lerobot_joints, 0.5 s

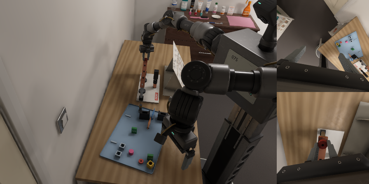R joints -41 88 -23 48 -31 35 -9, 116 -854 955, 0 0 -100, -97 23 0, 28. L joints 127 9 -128 70 -74 45 145, 608 177 1338, 0 0 -100, 0 -100 0, 110. Torso joints 925. Base. Camera 929 482 1952, -37 -65 -66, -89 46 5
{"right_j1.pos": -41.5, "right_j2.pos": 87.5, "right_j3.pos": -23.2, "right_j4.pos": 48.2, "right_j5.pos": -31.5, "right_j6.pos": 35.4, "right_j7.pos": -8.7, "right_grip.pos": 25, "left_j1.pos": 127.4, "left_j2.pos": 8.6, "left_j3.pos": -128.0, "left_j4.pos": 70.5, "left_j5.pos": -74.2, "left_j6.pos": 44.9, "left_j7.pos": 145.5, "left_grip.pos": 100, "t1.pos": 925.1, "forward.pos": 0.0, "left.pos": 0.0, "turn_left.pos": 0.0}

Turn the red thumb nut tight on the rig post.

{"right_j1.pos": -28.4, "right_j2.pos": 81.3, "right_j3.pos": -13.9, "right_j4.pos": 38.2, "right_j5.pos": -54.4, "right_j6.pos": 26.4, "right_j7.pos": 35.7, "right_grip.pos": 15, "left_j1.pos": 127.4, "left_j2.pos": 8.6, "left_j3.pos": -128.0, "left_j4.pos": 70.6, "left_j5.pos": -74.2, "left_j6.pos": 44.9, "left_j7.pos": 145.5, "left_grip.pos": 100, "t1.pos": 925.1, "forward.pos": 0.0, "left.pos": -0.1, "turn_left.pos": 0.0}
